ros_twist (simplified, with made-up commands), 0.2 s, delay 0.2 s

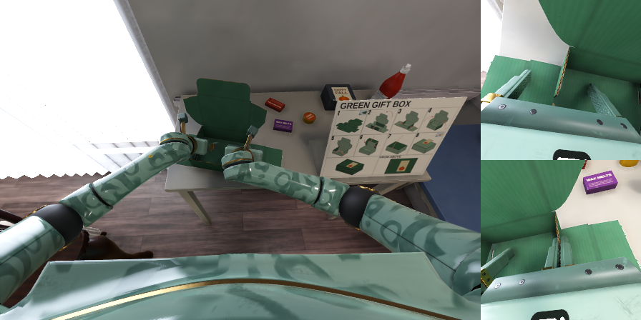R 509 -35 39, 72 -16 -68, -20 -98 1, 3. L 556 140 17, 64 -14 -76, -22 -98 0, 110. Base. Camera 145 -3 584, 50 -1 -86, -2 -100 0

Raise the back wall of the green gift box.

right_twist: {linear: {x: -0.005, y: 0.001, z: -0.006}, angular: {x: 0.00, y: 0.00, z: -0.04}}
right_gripper: {position: 0.000}
left_twist: {linear: {x: -0.001, y: -0.001, z: 0.027}, angular: {x: -0.09, y: -0.01, z: 0.01}}
left_gripper: {position: 0.059}
cmd_vel: {linear: {x: 0.000, y: 0.000}, angular: {z: 0.00}}
